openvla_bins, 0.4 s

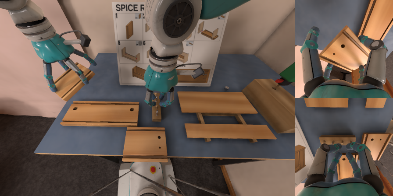R 33 5 316, 0 62 78, -72 55 -43, 21, tips 0 -17 123, 17 0 123, 0 17 123, -17 0 123. L -248 -80 342, 2 56 83, 82 47 -33, 89, tips 0 52 123, 75 0 122, 0 -50 123, -77 0 121. Base. Head -5 52. Camera 330, 0 -62 -79

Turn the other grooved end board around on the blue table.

128 128 128 128 128 128 42 128 128 128 128 128 128 128 128 128 128 128 128 152 128 143 125 186 209 151 128 128 128 128 128 128 128 128 128 128 128 128 128 128 128 128 128
